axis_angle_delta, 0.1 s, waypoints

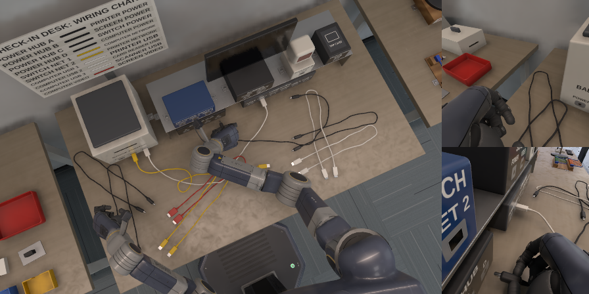R 577 -103 774, 47 -4 -88, -7 -100 1, 1, tips 18 36 106, 19 58 109, 7 45 62, -10 43 56, -22 42 51. L 457 332 873, 38 -29 -88, -61 -79 0, 13, tips 17 -27 107, 17 -67 108, 7 -43 74, -10 -40 66, -22 -39 59. Base. Camera 302 36 1996, 17 -8 -98, -42 -91 0

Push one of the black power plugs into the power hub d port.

right position: 0.5 0.0 0.0; rotation: 0.14 0.22 0.96 1.4; gripper: 0.0; thumb: 0.3 2.5 -1.9; index: 0.5 -2.6 -2.1; middle: 0.0 -0.1 0.1; ring: 0.0 0.0 0.0; little: 0.1 0.0 0.0
left position: 0.0 0.0 0.0; rotation: -0.97 0.22 -0.14 0.1; gripper: 1.3; thumb: 0.0 0.0 0.0; index: -0.1 -0.1 0.0; middle: 0.0 0.0 0.0; ring: 0.0 0.0 -0.1; little: 0.0 0.1 0.0
base: 0.0 0.0 0.0
